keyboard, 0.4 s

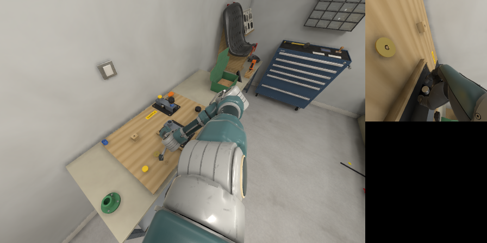R -80 670 454, 34 81 48, -81 -1 59, 23, tips 16 21 125, 15 73 125, 6 43 70, -10 40 62, -22 40 56. Base. Head -68 49. Camera 749, 0 75 66, 100 0 0

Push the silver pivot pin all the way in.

> d18 f3 s5 i5 e1 j1 x1 middle 0 0 2 ring 0 0 2 little 0 0 1
